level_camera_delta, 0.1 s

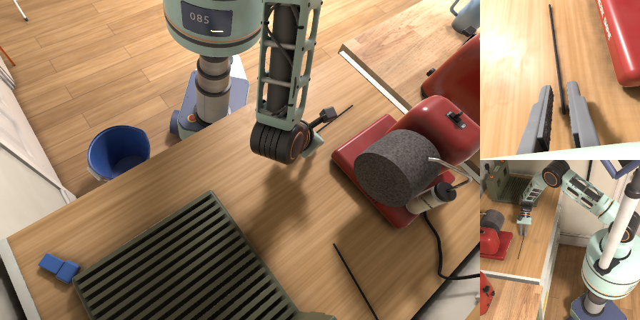R 245 595 368, 58 66 48, 64 0 -77, 16. Camera 1516, 9 90 43, 99 -10 0

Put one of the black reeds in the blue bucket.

R501502501
